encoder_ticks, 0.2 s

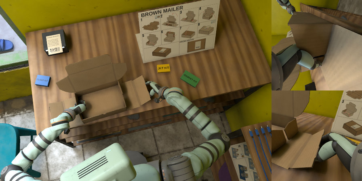R joints 17 55 -27 105 77 -43 47, 471 -220 18, -3 62 -79, 100 5 0, 33, tips 12 16 105, 18 62 105, 3 62 105. L joints 25 45 -42 116 40 -51 -17, 472 130 15, 64 11 -76, -20 98 -2, 0, tips 8 -28 104, 17 -36 103, 4 -39 104. Torso joints 261. Base. Camera 76 -74 1296, 31 -7 -95, -19 -98 2
2243,2678,1741,3241,2925,1564,2588,33,12,16,105,18,62,105,3,62,105,2336,2563,1570,3362,2503,1470,1858,0,8,-28,104,17,-36,103,4,-39,104,261,0,0,2048

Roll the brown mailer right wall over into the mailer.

2253,2652,1732,3261,2868,1539,2650,33,12,16,105,18,62,105,3,62,105,2319,2554,1570,3352,2463,1499,1842,0,16,-59,89,15,-20,93,4,-31,99,261,0,0,2048
